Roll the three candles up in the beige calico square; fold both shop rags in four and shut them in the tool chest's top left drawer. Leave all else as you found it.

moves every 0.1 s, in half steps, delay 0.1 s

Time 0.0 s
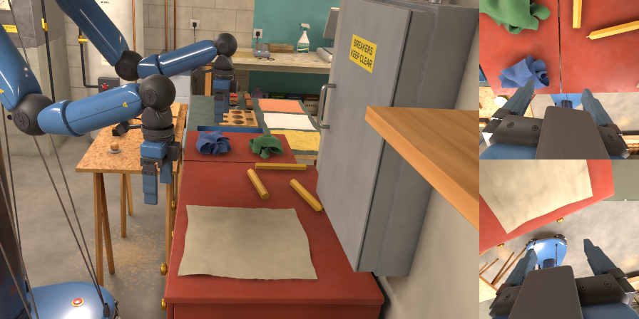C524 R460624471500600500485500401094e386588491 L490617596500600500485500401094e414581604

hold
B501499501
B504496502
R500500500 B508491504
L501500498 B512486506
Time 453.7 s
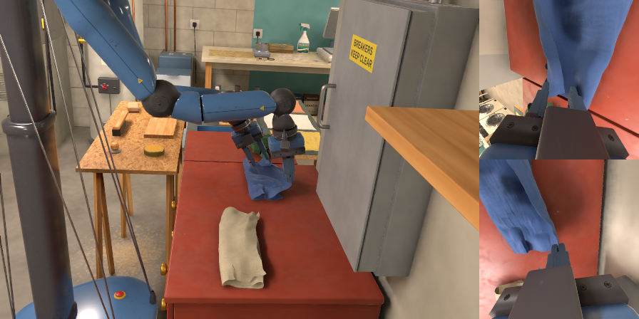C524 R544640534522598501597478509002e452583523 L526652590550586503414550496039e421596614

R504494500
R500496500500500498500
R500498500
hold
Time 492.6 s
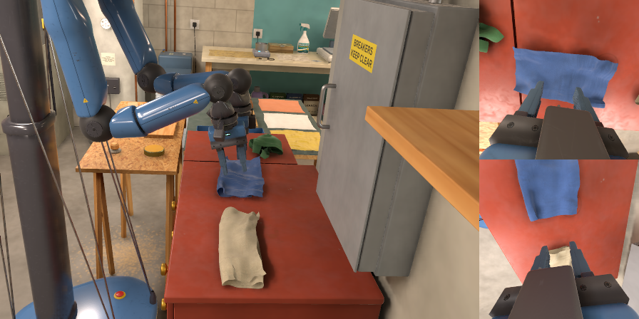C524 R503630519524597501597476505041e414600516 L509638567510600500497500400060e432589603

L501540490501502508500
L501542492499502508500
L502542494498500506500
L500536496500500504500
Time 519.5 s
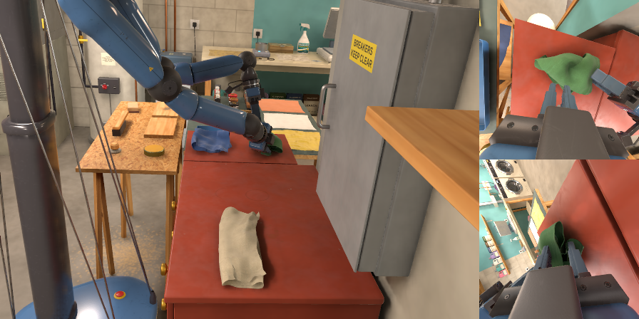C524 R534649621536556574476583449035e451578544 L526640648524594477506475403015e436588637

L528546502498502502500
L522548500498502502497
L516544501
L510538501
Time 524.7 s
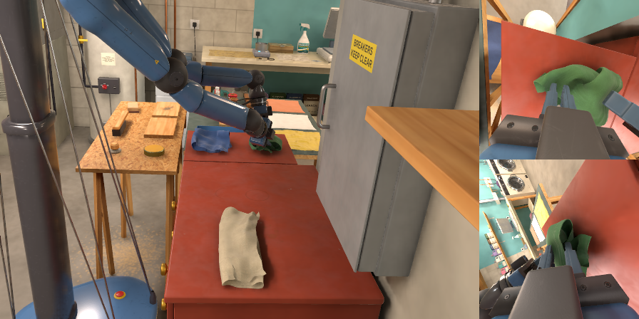C524 R534647628535554576477584451024e455573549 L532654648522594476505474404012e444583639

hold
R500500500500500500490
R500500500500500500493
hold
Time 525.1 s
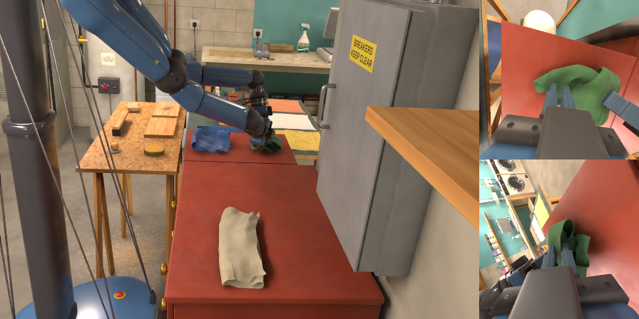C524 R535646628535554576477584451005e455573549 L532654648522594476505474404012e444583639

R500500500500500500495
hold
R500498500
hold
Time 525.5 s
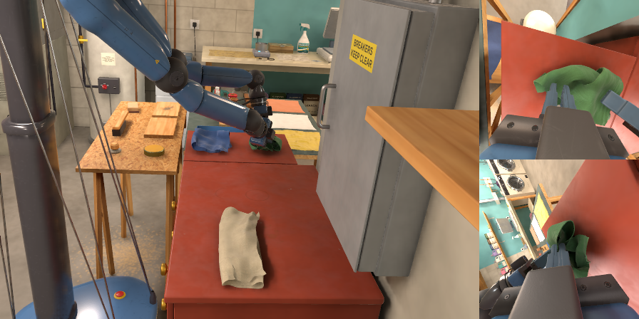C524 R535647628535554576477584451002e455573549 L532654648522594476505474404012e444583639

hold
R498492498498500500500 L498490500
R498480494496500500500 L496478500500500498505
R495464486494500502500 L494462502
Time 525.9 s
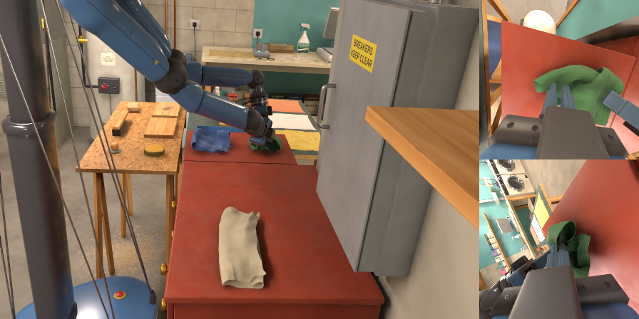C524 R535646628535555576477584450002e454575548 L532654648522594476505474404012e444583639

R492450478490500503500 L492448503502500496510
R492442469486498497500 L488442503502504494500
R491440465483494493500 L484446501502510494503
R493444460481490487500 L484456499502516494500
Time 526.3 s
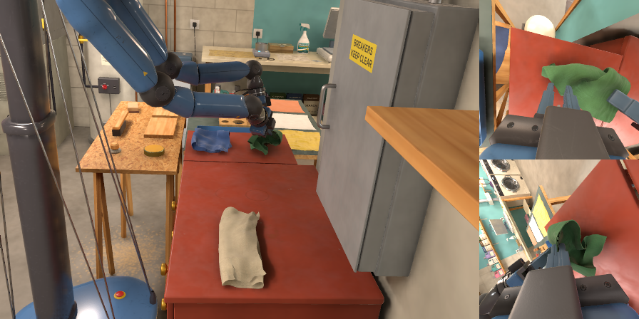C524 R533634622534562571478579442002e444585541 L529642649526594476502475403026e438587638

R495448460479488483500 L486468497503522492504
R497452460479488481500 L486474497503524492500
R495454458478488479500 L486476497504524494503
R495454458476486480500 L486476497503524492500
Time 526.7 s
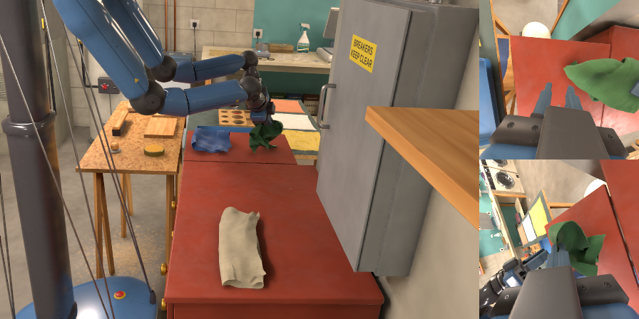C524 R532625614536567564491571430002e440588538 L526636649527593474487477404029e435589638

R493454458476486480500 L484478495503524492503
R493458460478486479500 L483482493503524492500
R493464462479484481500 L485484491504522494500
R496470466477482484500 L487488489502520494500
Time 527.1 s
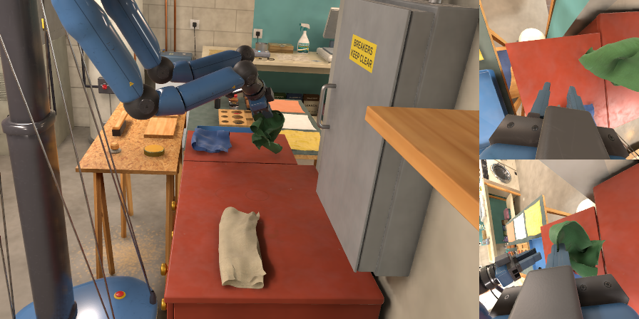C524 R530615605541572556509558419002e437590536 L523631648528592472468481407035e433590638

R496476468477482486500 L487494485502520494503
R494480470477482486500 L489500485502520494500
R492482471477482486500 L491500483502518494500
R492484471477480486500 L489498483502518494500
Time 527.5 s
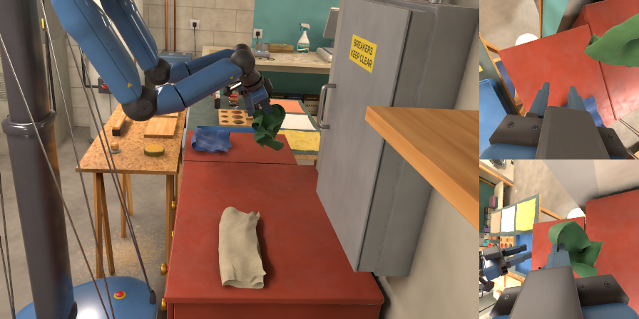C524 R529609597543576548529539412002e436591535 L520629644528591469452485414038e430592636

R492484471477480486500 L487500483502518494500
R492482471479480485500 L489500483500518494500
R494482470477482486500 L489500481499518492504
R494482470477482486500 L489500483501518492500
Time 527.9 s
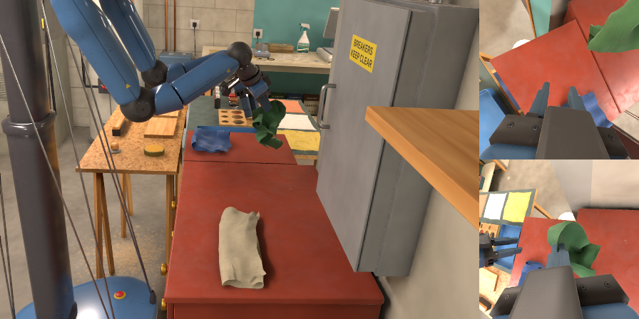C524 R527605591545579542543522413002e435591534 L518629641527590466441488420038e428593635

R494482470477480486500 L489500483502518494505
R494482470477480486500 L489498483502518494500
R494482470477482486500 L489498481502518494500
R494482468477482488500 L489500481502518494500
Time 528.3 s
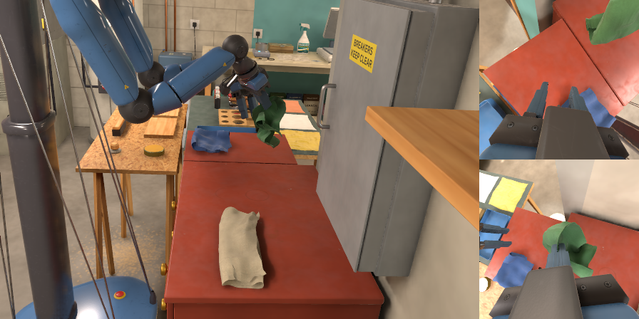C524 R526601585548580535558502418002e434592533 L516629637527589463430492429043e425594634

R492484471477480488500 L489500481500518494500
R494486470477480488500 L491502481500518494500
R494488470477482490500 L492502478499518492503
R494490470475482492500 L494502474499516492500
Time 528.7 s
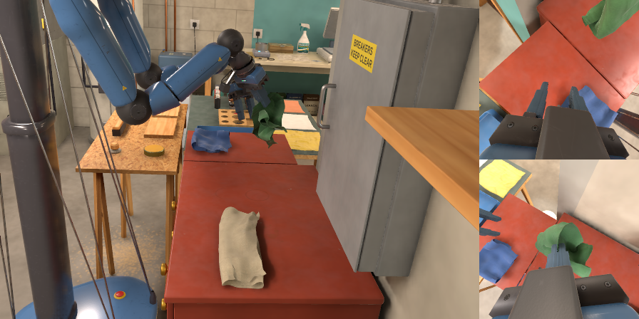C524 R525598578551581528568482429002e433592532 L513629633526588460420496439043e423595633

R494492470475480492500 L494502474500516494504
R494494470475480492500 L494502472500516494500
R494494470473480492500 L494502472499516492500
R492494473473480492500 L494502474501516492500
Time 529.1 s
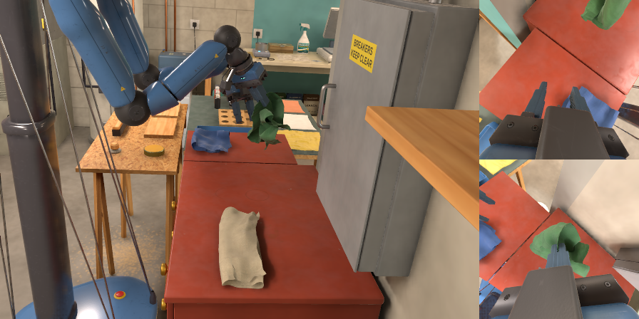C524 R523596570553582520577463447002e432593531 L512630626526586456413501451047e421596631

R492494473475480492500 L494502474501516492500
R494492470475480492500 L494504472499516492500
R494492470475482492500 L494504472500516494503
R494492470473482492500 L494502474500516494500
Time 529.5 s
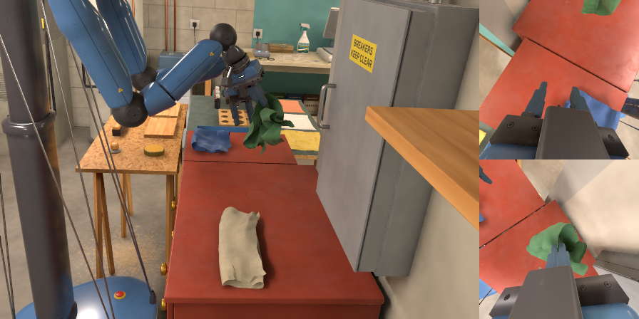C524 R522595565555582513580452465002e431594530 L511631621526585454408506461047e420596630

R496494472473480494500 L494502474499514492500
R496494474477482494500 L494502476500514494500
R494494478481486493500 L497502480500512494500
R497494484488490495500 L497500486500508496500
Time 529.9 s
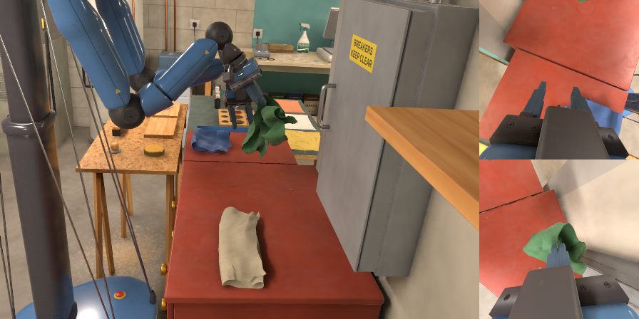C524 R521593558559581505581442489002e428595529 L510632615524584450404511473050e418597628

R499496490492494497500 L497500490500506498500
R500498496
hold
hold
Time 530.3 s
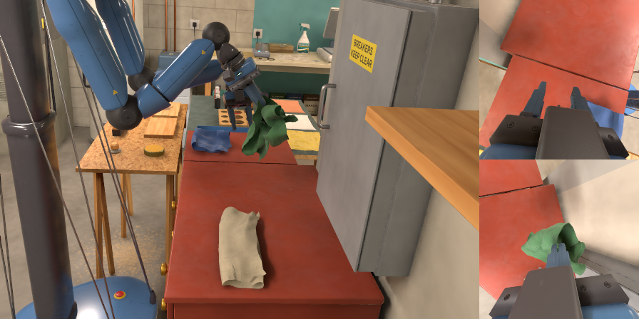C524 R521593556560580503580440495002e428595529 L509632613523583450404513477050e418597628

hold
hold
hold
hold
L500498498496500500500
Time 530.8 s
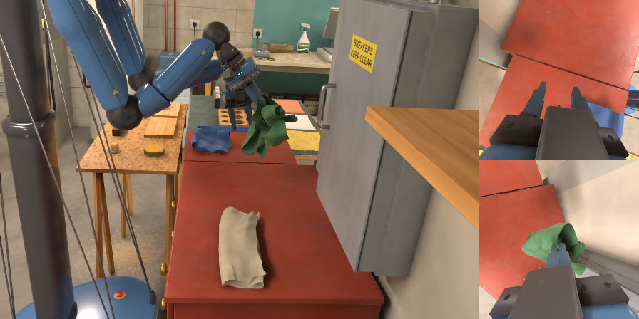C524 R521593556560580503580440495002e428595529 L509632613523583450404513477050e418597628

L502494496492500501508
L506490496486502499500
L508486493480504497516
L509480491474504498500
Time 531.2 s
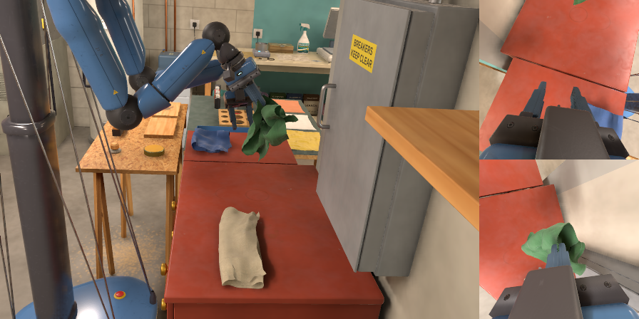C524 R521593556560580503580440495002e428595529 L510631612523580444404512476050e419597629

L511478489472504500510
L511478487470504500500
L513476489470504498508
L511476491470504498500
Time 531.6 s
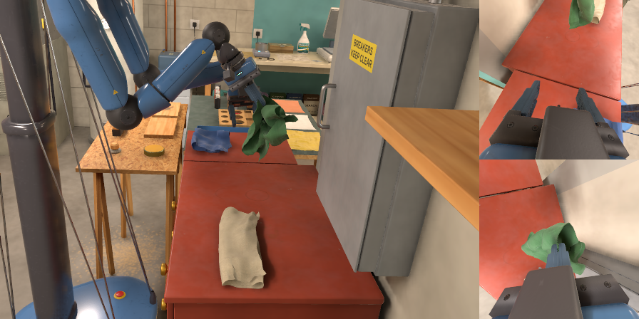C524 R521593556560580503580440495002e428595529 L513626610522564426403507478080e424595632

L511476491470504498506
L509478491472504498500
L508482493478504498500
L506488496484502499500
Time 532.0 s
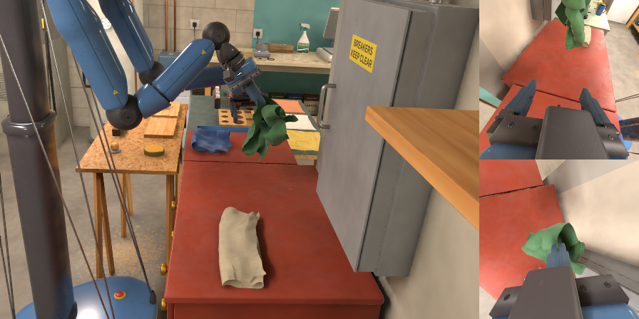C524 R521593556560580503580440495002e428595529 L515621608520546413402504480088e428593635

L504492496490502501500
hold
L500498498498500500503
hold
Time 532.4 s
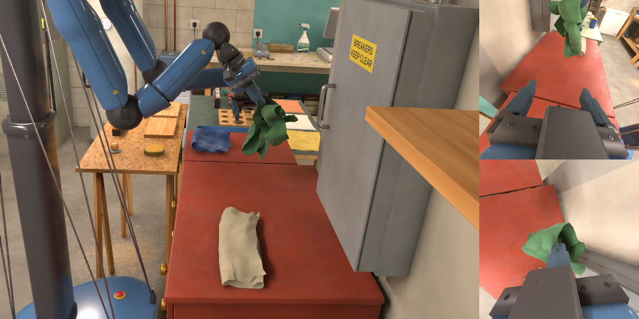C524 R521593556560580503580440495002e428595529 L516619607519540410402502481088e429592635

hold
hold
hold
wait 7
R500500500500496500500 L498498500504498498497
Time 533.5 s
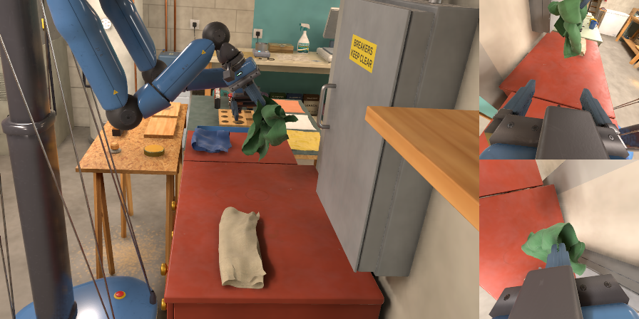C524 R521593556560580503580440495002e428595529 L516619607519540410402502480091e429592635

R500500500500490500500 L494498500508496495495
R500500502500484500500 L490498501514494495500
R500502502500480500500 L486496501520492493500
R500504504500474500500 L482494501523488490496
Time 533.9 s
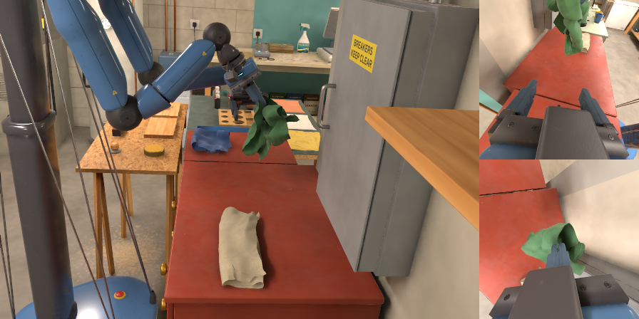C524 R521593557560580509580440502002e428595528 L514619607523546415403507477086e426594634

R502504504500470500500 L480496501527486488492
R502502504500468498500 L478494502529486488500
R502502504500470498500 L480494503529486488496
R502504506500470500500 L480494503527486488500
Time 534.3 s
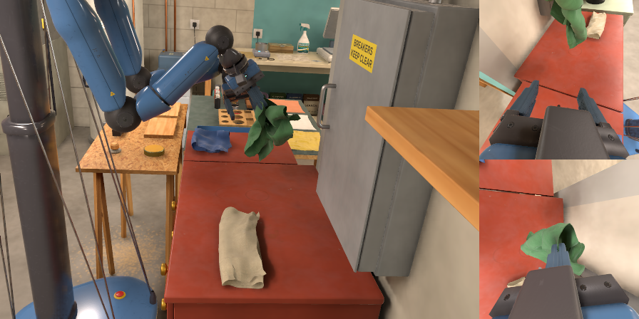C524 R521594557557579522577440520002e428596525 L510618608536560429407521470074e415598629

R502504506500468500500 L480492503527486486497
R500504504500468500500 L480492503527486486500
R500504504500468500500 L482492499527488486497
R498504504500468500500 L486492497527488484500
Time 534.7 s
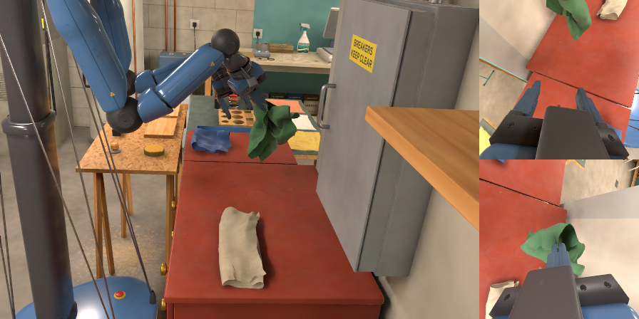C524 R522595559550580535570440538002e429595523 L506616609550569448413537467068e403600625

R498504504500468500500 L487490493527490482500
R496506506500466500500 L489490491527492482500
R496506506500466500500 L491490489525490480496
R496506506500466500500 L491490489525490480500
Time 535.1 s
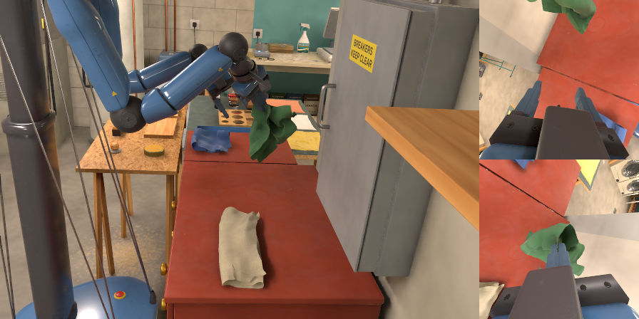C524 R521597560538580547556440557002e433594521 L503614607565570469424557470064e390601623

R494506504500466500500 L491488489525492480500
R494506504500466500500 L491488489525492480500
R494506504500468500500 L491488489525492480497
R496506504500470500500 L491488489523492482500
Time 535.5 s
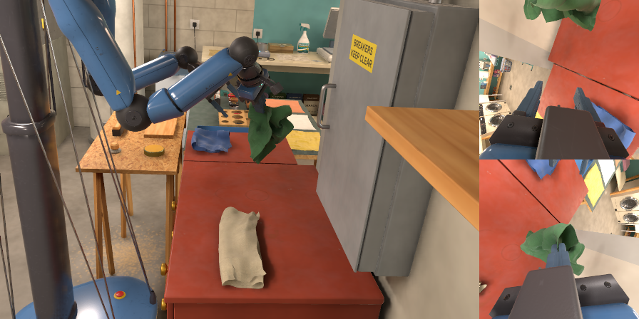C524 R520598561524580555540440569002e438592520 L501611604576563486435573479061e382600625

R496506504500474500500 L493490490519494485500
R496502502500482500500 L496492494515496489500
R498500500500488500500 L498494496509498491500
hold
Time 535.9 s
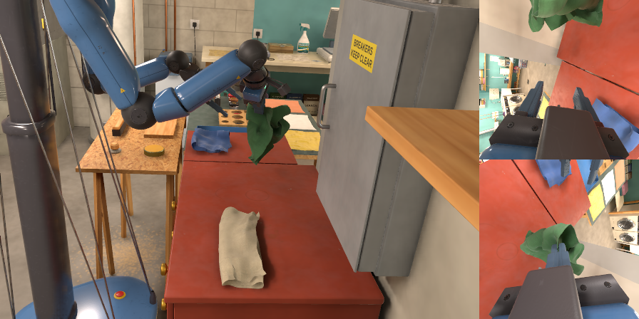C524 R520599562516580558530440574002e440591520 L500609603582558496442580485061e379600627

hold
R498500500
hold
R500500500
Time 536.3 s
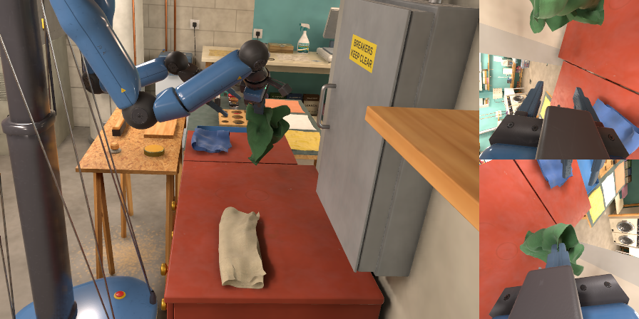C524 R519599562515579559529440574002e441591520 L500609603582557496444581486061e379600627

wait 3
L502498498500502500500
L508496495500508498500
L514494493502516496500
L519492491502522496500
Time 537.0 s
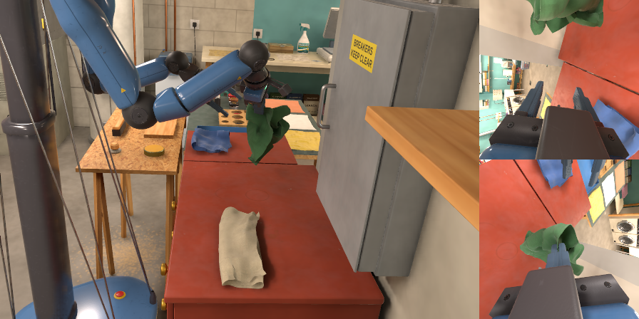C524 R519599562515579559529440574002e441591520 L501609602583556493444582488061e380600627

L525488486502526494500
L531486484501530492500
L531486484501532492500
L529484484501532492500
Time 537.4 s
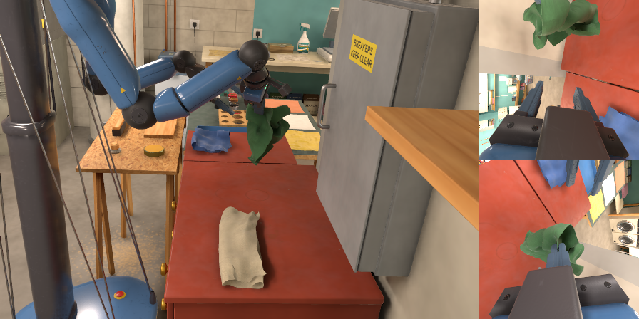C524 R519599562515579559529440574002e441591520 L507606599582552476447585501061e385601624

L527486484501534492500
L527484484501534492500
L527484484501532492500
L527486484501532492500
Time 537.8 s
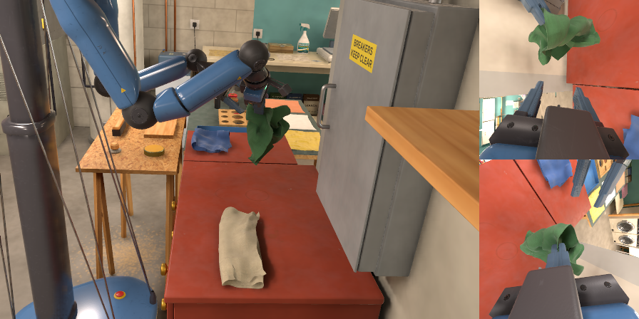C524 R520599562515579559529440574002e441591520 L513604596578548459453587513061e392601623

L527486484501532492500
L527486486502532494500
L525486486502532494500
L525486486501532492500
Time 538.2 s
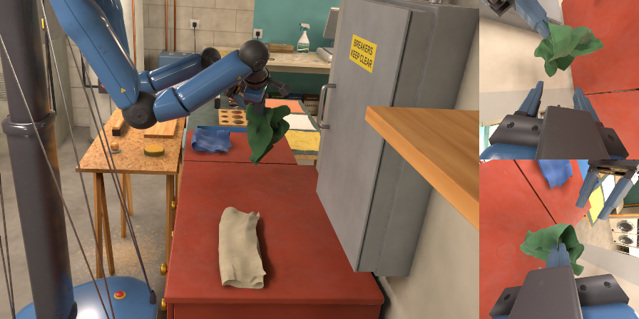C524 R520599562515580559529440574002e441591520 L519601592568544441463590524061e403600624

L521486488501528492500
L517488489500524494500
L514492493500518496500
L508494495500510498500
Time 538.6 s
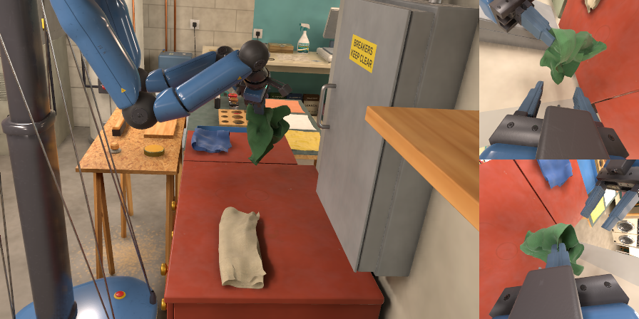C524 R520599562515580559529440574002e441591520 L524598589556541428474591532061e415598625

L502498498500504500500
hold
hold
L502500498500500498497
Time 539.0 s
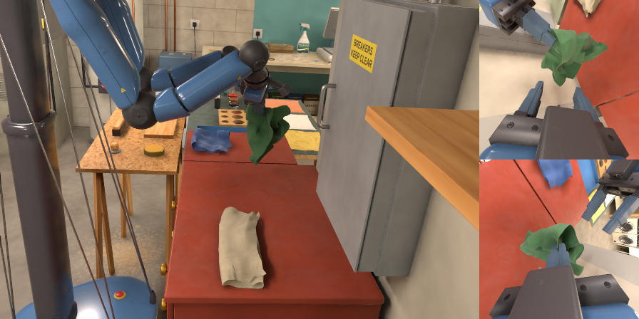C524 R520599562515579559529440574002e441591520 L525597589553541425476591533061e418597626

L506504496498500496500
L509508491496500496500
L513510487492500497495
L517510483489500493500
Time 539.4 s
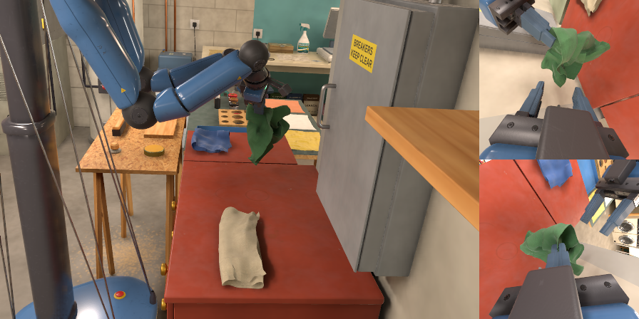C524 R520599562515580559529440574002e441591520 L526599588553538424478593531053e418597625

L519514481489500493497
L519514479489500493500
L519512479489500493500
L519512479494500494500
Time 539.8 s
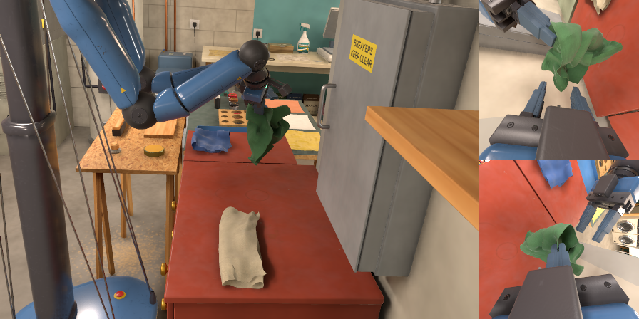C524 R520599562515580559529440574002e441591520 L531602582555527421484596522050e420597625

L519510479496500496496
L518508475
L518508475
L516506477
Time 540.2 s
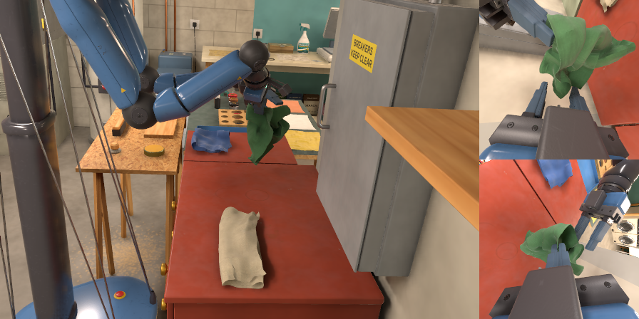C524 R520599562515580559529440574002e441591520 L536604577555525421486597520046e423595623

L513506481
L507504487
L505500492
hold
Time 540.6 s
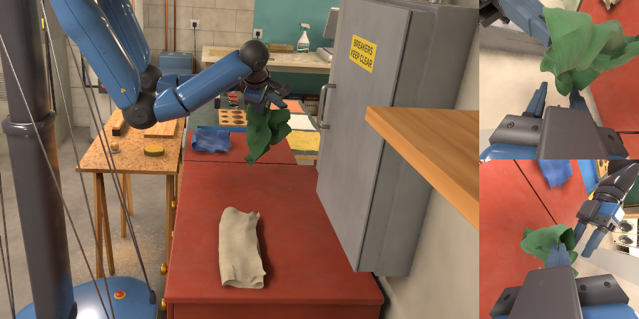C524 R520599562515579559529440574002e441591520 L538605574556525421486597520046e425595622

hold
hold
hold
hold
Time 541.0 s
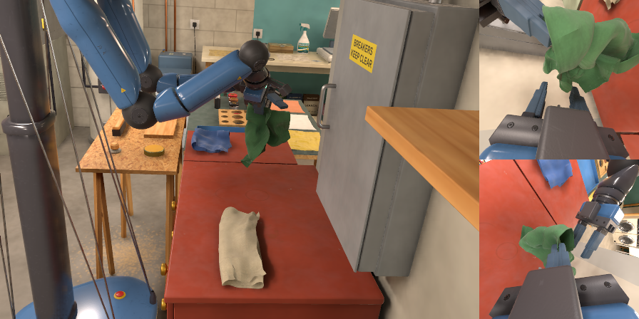C524 R520599562515580559529440574002e441591520 L538605574556525421486597520046e426595622

hold
hold
hold
hold
